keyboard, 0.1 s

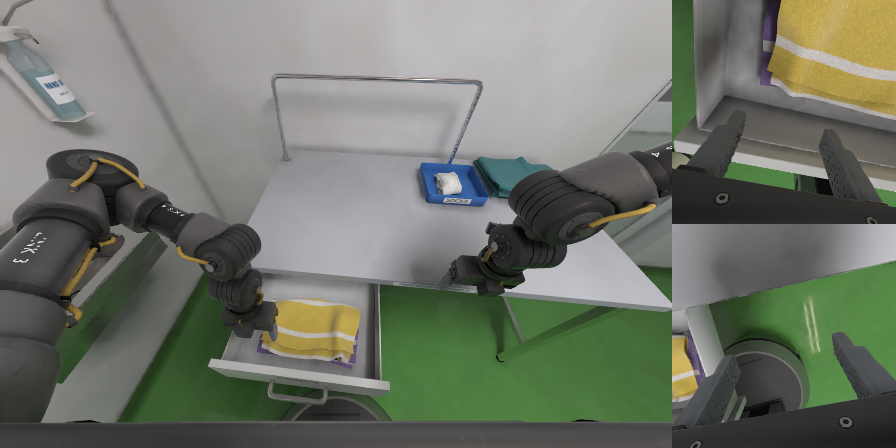R 303 490 252, 2 99 17, 100 0 -10, 84. L -193 603 182, -1 99 -13, 99 0 -10, 67. Base. Head 0 47. Camera 1401, 0 73 68, 100 0 0

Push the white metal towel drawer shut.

L> d7 r2 s13 k2 x4
